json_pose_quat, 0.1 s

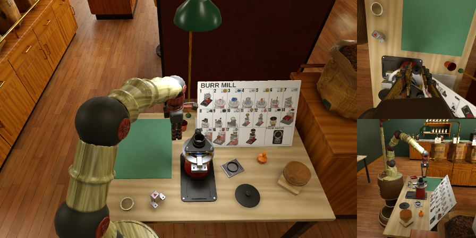R 372 -418 236, 1 -1 -100, 94 -33 1, 26. Base. Camera -230 -119 1084, 59 -31 -75, -47 -88 -1
{"arm": {"position": [0.372, -0.418, 0.236], "rotation": [0.005, 0.815, 0.580, 0.001], "gripper": 0.026}, "base": [0.000, 0.000, 0.000]}

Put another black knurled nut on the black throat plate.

{"arm": {"position": [0.339, -0.423, 0.260], "rotation": [-0.001, 0.738, 0.675, -0.001], "gripper": 0.015}}
